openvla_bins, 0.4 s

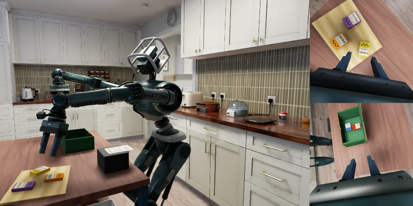R -587 2 1314, 25 92 -31, -86 7 -51, 35. L -422 193 824, -17 96 -20, -87 -5 49, 59. Base. Camera 364, 0 -99 -11

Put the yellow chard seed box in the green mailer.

128 128 128 128 128 128 80 117 132 115 127 122 130 136 128 128 128
